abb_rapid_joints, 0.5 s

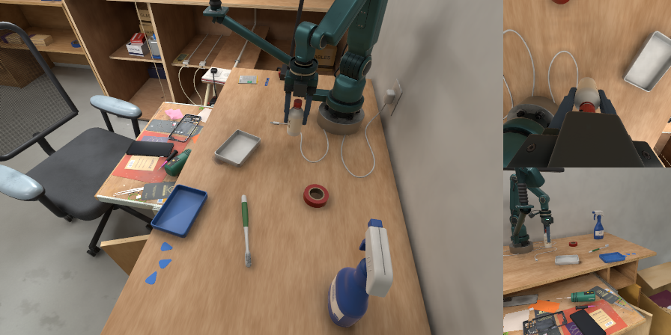R joints 35 3 126 0 51 -35, 140 -147 95, 0 0 -100, 0 -100 0, 41. Camera 762 -156 557, -66 -13 -74, -19 98 -1
MoveAbsJ [34.9,2.8,126.1,0.0,51.2,-34.9], vmax, fine, tool0;
g_MoveTo 41.1;

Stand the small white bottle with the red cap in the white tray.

MoveAbsJ [43.4,16.1,104.1,0.0,59.9,-43.4], vmax, fine, tool0;
g_MoveTo 30.5;
